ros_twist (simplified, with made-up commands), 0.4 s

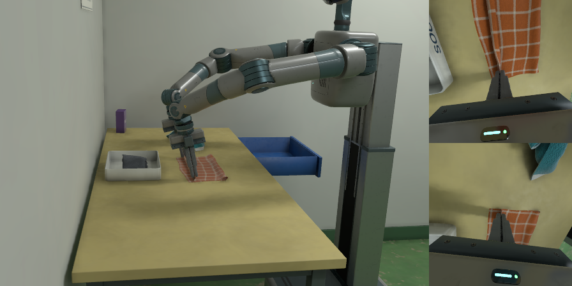R 675 -153 150, -22 0 -98, -98 -4 22, 2. L 662 139 152, -21 0 -98, -98 -5 21, 2. Base. Camera 875 1852 708, -16 -96 -24, -99 16 4

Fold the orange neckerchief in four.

right_twist: {linear: {x: 0.004, y: 0.001, z: 0.001}, angular: {x: 0.00, y: 0.00, z: 0.00}}
right_gripper: {position: 0.034}
left_twist: {linear: {x: 0.006, y: -0.001, z: 0.001}, angular: {x: 0.00, y: 0.00, z: 0.00}}
left_gripper: {position: 0.034}
cmd_vel: {linear: {x: 0.000, y: 0.000}, angular: {z: 0.000}}
